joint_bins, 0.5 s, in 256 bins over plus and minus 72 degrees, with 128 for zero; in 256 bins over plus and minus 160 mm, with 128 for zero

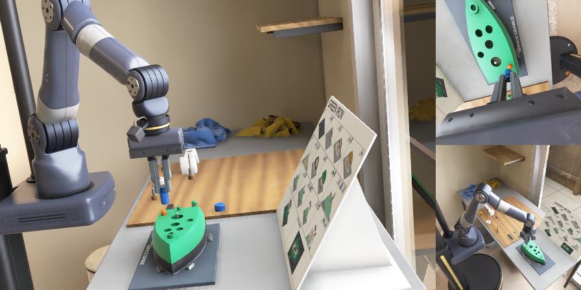R joints 46 37 79 0 64 44, 395 -346 931, -1 1 -100, -100 0 1, 11. Torso joints 467. Base. Camera 591 -1496 1269, -6 97 -22, 99 3 -12

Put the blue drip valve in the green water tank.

133 146 102 128 136 123 1 128 128 128 128
